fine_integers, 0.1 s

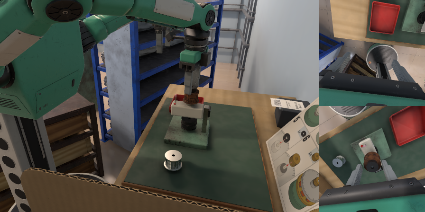R 605 47 192, -1 1 -100, 21 98 1, 52. L 449 271 255, 0 0 -100, 0 -100 0, 110. Camera 699 -624 476, -25 85 -47, 96 29 1
60487,4691,19209,-3319,-31176,-170,5196,44855,27091,25458,31406,8,-41,11000

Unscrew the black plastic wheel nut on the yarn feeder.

60493,4700,19209,-3318,-31176,-170,1196,44853,27095,25456,31416,8,-25,11000
